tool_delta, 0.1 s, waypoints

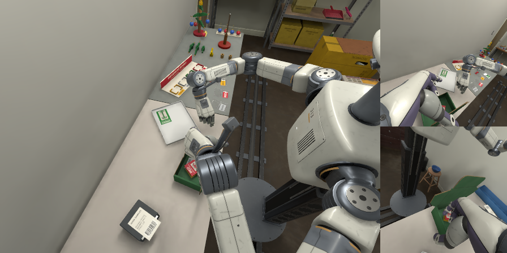R 110 717 560, 13 99 4, 32 0 -95, 32, tips 15 14 124, 15 79 125, 7 43 74, -10 41 66, -22 39 59. L 69 479 308, 46 69 55, 82 -10 -57, 72, tips 15 12 123, 15 -106 124, 6 -43 74, -10 -40 66, -22 -39 60. Base. Camera 909, 2 81 59, 100 -2 0

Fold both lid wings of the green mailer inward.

R501500500500500500501t500500500i500501500m500500500r500499499l500500500 L500501500500500500499t500500500i500500500m500500500r500500500l500500501 B500515435
